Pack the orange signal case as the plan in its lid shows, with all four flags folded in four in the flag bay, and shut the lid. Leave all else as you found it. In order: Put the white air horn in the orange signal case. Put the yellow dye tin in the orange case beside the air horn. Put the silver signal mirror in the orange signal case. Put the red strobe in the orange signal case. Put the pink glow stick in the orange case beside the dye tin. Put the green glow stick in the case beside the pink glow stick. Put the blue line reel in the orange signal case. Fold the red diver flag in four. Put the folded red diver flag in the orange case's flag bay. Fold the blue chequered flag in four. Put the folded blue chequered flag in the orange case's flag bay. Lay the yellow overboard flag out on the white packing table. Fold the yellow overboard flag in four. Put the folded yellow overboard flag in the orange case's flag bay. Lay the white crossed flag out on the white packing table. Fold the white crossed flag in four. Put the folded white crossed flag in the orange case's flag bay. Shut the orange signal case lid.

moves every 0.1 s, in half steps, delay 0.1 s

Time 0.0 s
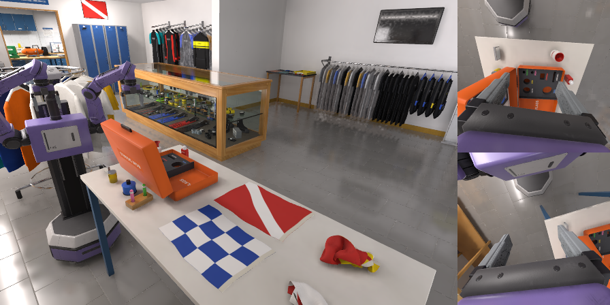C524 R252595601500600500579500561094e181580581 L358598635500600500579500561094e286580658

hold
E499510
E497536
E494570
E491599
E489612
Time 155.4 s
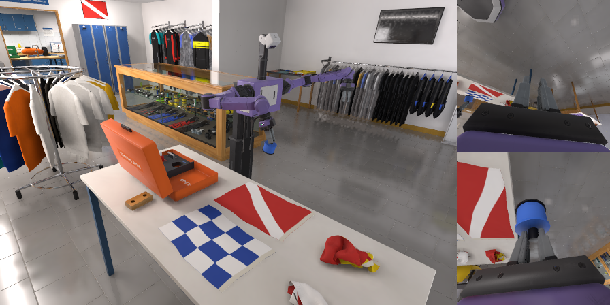C524 R567630580532593481551500586021e472586633 L729604733492588454599500483020e669578814

B579501498
B578501497
B576501497
B574500497
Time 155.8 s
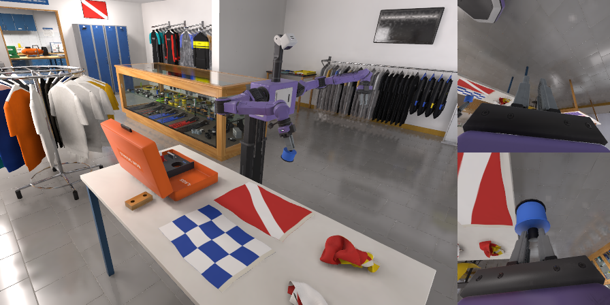C524 R589630557532593481551500586021e494586610 L751604710492588454599500483020e691578791

B571500497
B568500498
B565500499
B561500499
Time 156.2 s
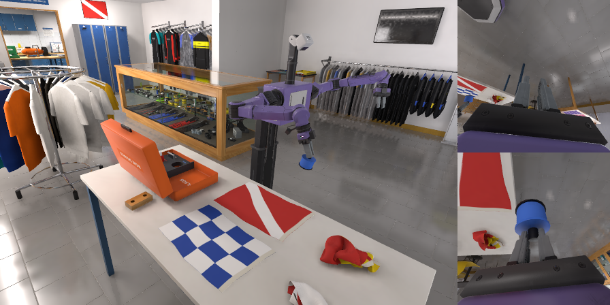C524 R607630536532593481551500586021e514586589 L770604688492588454599500483020e711578769

B556500499
B550500500
B545500500
B540500500
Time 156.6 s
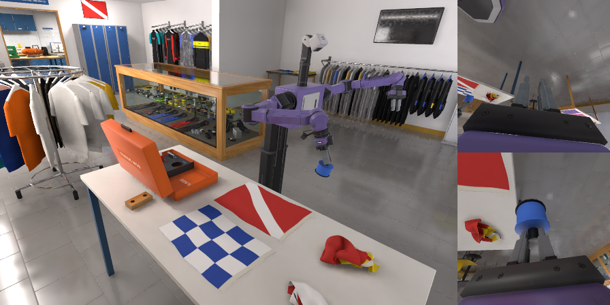C524 R622630520532593481551500586021e529586573 L786604672491588454598500483020e727578752

B534500499
B528500499
B521500500
B515500500
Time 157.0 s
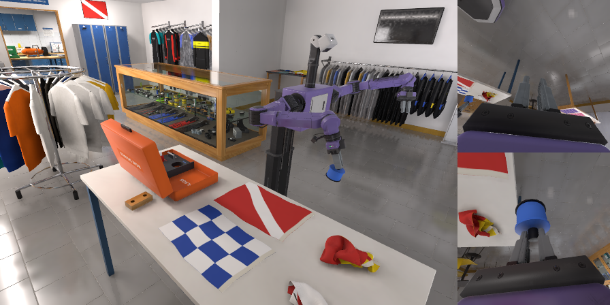C524 R631630510532593481551500586021e539586562 L795604662491588454598500482020e737578742

B508500500
B504500499
B502500495
B505500489
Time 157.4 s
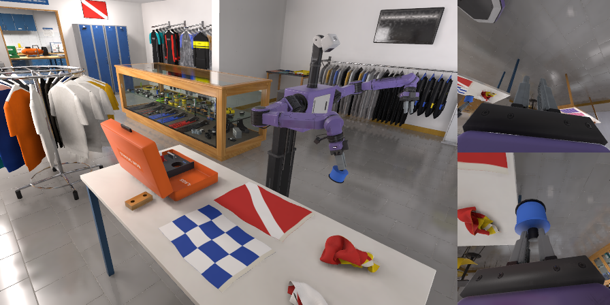C524 R633630508532593481552500586021e541586559 L796604659491588454598500482020e740578738

B508500480
R500502497 L501502496 B512500472
R498502496 B515500464
B518500457
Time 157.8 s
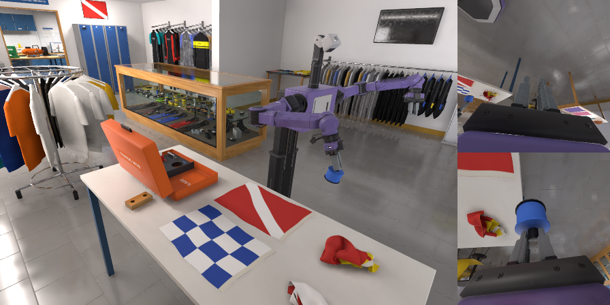C524 R625630506531593479557500582021e538586561 L798604647489588454597500477020e745578731

L500500497 B520500450
B522499443
L500500497 B525499437
R498500499500502500500 L498500496 B527499432
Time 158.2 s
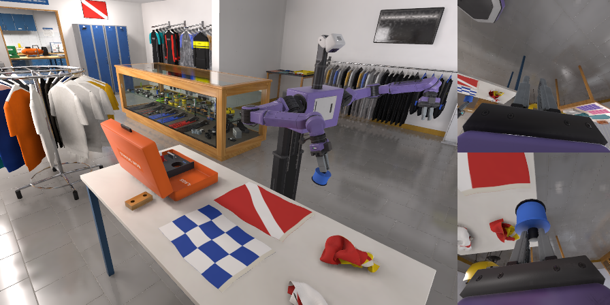C524 R607629501528593474568500574021e530587568 L798604616482588456593500463020e757578708

B529498428
R498500499 B531498421
L498498499 B533498417
B535497415
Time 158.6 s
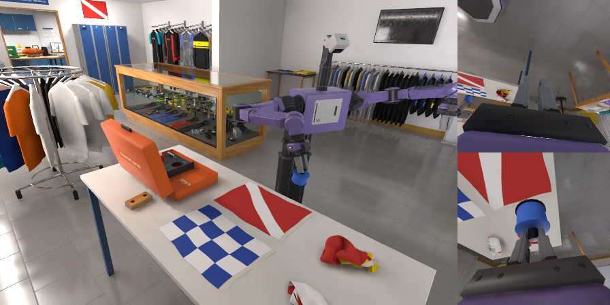C524 R581630498522593469581500558021e519587579 L792604572474588461584500445020e770577672

B536497411
R498500499 L499500498 B537497408
B537497408
B537496407
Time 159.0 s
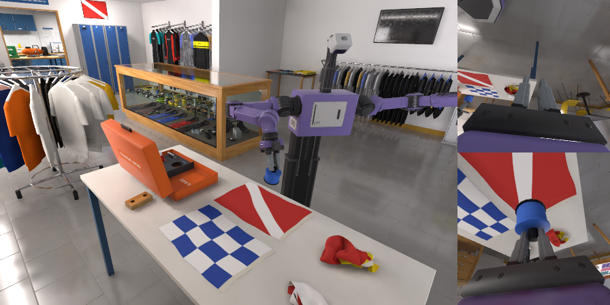C524 R550630501514593465593500537021e509587595 L772604522465588468568500427020e775577626

B537496407
B538496408
B537496411
B537496413
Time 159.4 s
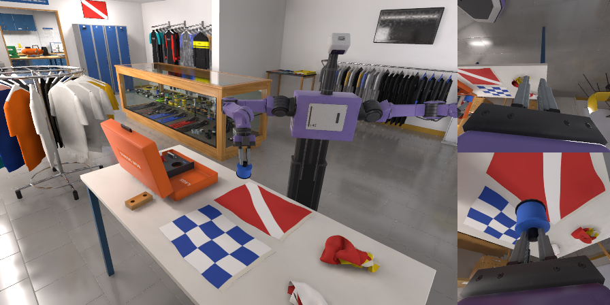C524 R518630514504593463599500511021e503587615 L738604477458588478546500411020e768577576

B535497415
B534497419
B533497421
B532497424
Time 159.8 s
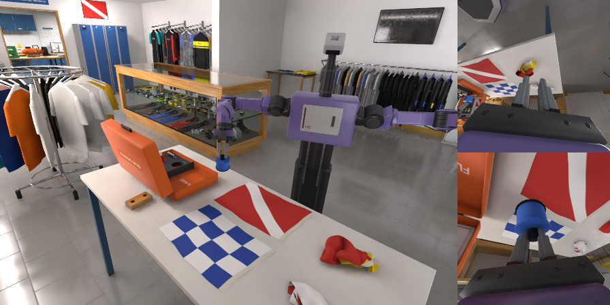C524 R493630532495593463599500487021e502587634 L698604443454588489524500403020e750577532

L501498502 B529497430
B527498435
B525498441
B523498447
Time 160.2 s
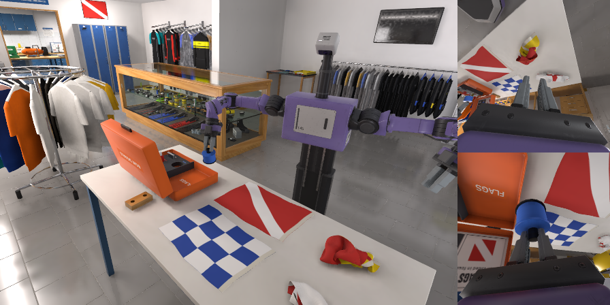C524 R475630551488593464595500468021e505587650 L659604424453588498504500400020e726577499

R503498501 B519498452
R502498499 L503500500 B517498459
L504500502 B514498465
B511499472
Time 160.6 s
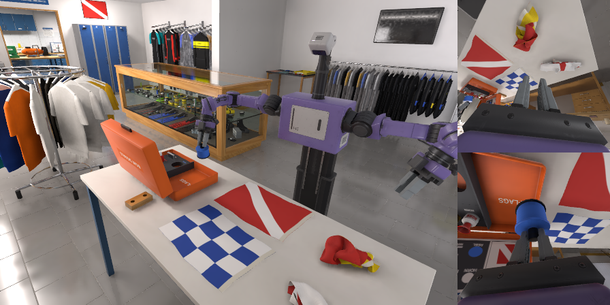C524 R466630565483593466590500456021e509587660 L631604415453588504491500400020e707577480

B508499480
R503498500 L504498502 B505499486
R503498497500498500500 L506498500
L504498502
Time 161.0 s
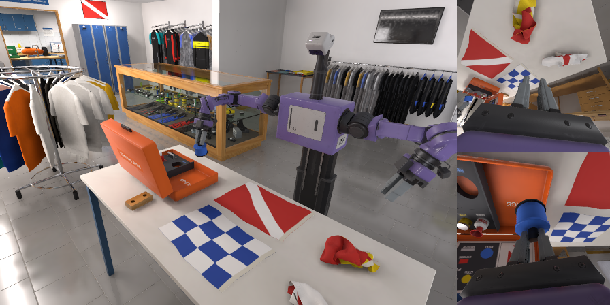C524 R463630571482593467587500451021e511587664 L621604413454588507486500401020e698577473

hold
hold
hold
hold
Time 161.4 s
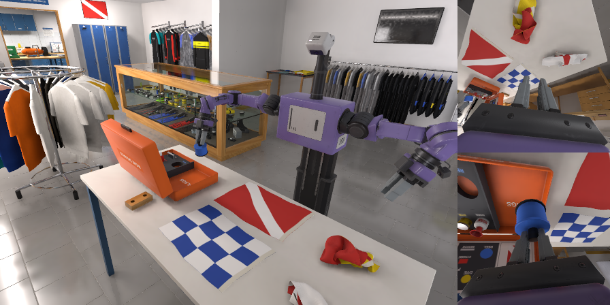C524 R464630571482593467588500452021e511586664 L622604413453588507486500401020e698578473

hold
hold
R501498501
hold
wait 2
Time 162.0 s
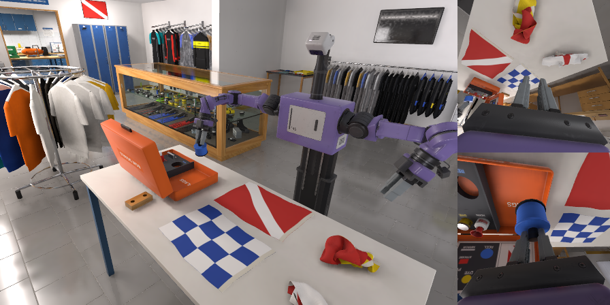C524 R464630571482593467588500452021e511586664 L621604413453588507486500401020e698578473

R493502507499502501500 B500500500
R484506515499506501500
R468512530496512504500
R454518547494516506500
R438526562491522508500
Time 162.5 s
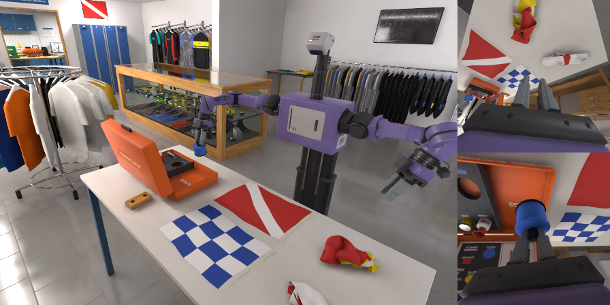C524 R462630573481592467587500450021e512588665 L621604413453588507486500401020e698578473

R426530573491526508500
R419534580490530510500
R416534583490530510500
R416536586490532510500
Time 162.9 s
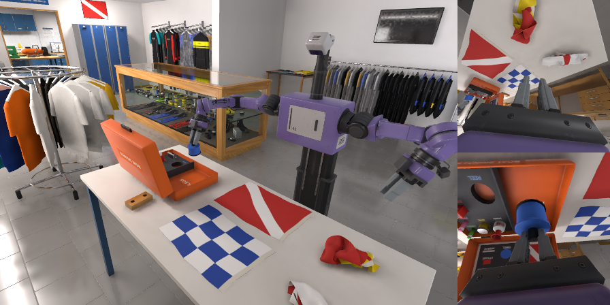C524 R452635583472590465580501439021e517594669 L621604414453588507486500401020e698578473

R416536586490532510500
R416536586488532511500
R419536583490530510500
R425540575490526510500
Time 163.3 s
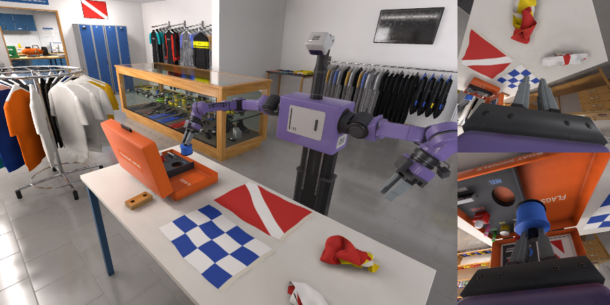C524 R439640596462586466568501427021e521600672 L621604413453588507486500401020e698578473

R434544564493520507500e506516500
R447552548494514506500
R458556534497510503500
R473558521
